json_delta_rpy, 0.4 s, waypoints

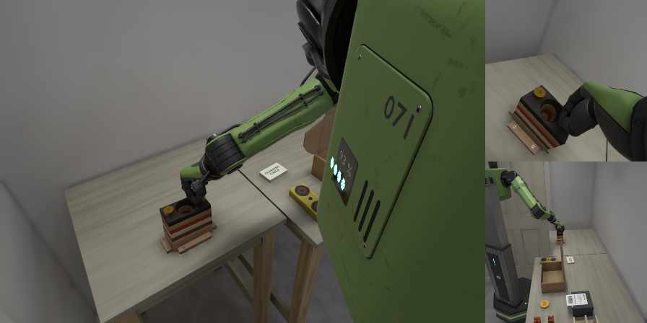R 297 -427 123, 1 -1 -100, 67 -74 2, 0, tips 20 44 121, 22 53 122, 6 61 124, -10 42 57. Base. Camera 212 136 686, -5 -78 -62, -100 8 -2

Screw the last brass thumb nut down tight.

{"arm": {"position": {"x": -2.2, "y": -1.8, "z": -0.5}, "rotation": {"roll": 0.0, "pitch": 0.2, "yaw": -1.9}, "thumb": {"thumb_x": -4.6, "thumb_y": -1.3, "thumb_z": 1.9}, "index": {"index_x": 0.6, "index_y": 2.9, "index_z": 1.6}, "middle": {"middle_x": 0.1, "middle_y": -3.9, "middle_z": -0.6}, "ring": {"ring_x": 0.0, "ring_y": 0.9, "ring_z": -1.8}}, "base": {"forward": -0.1, "left": 0.0, "turn_left": 0.0}}
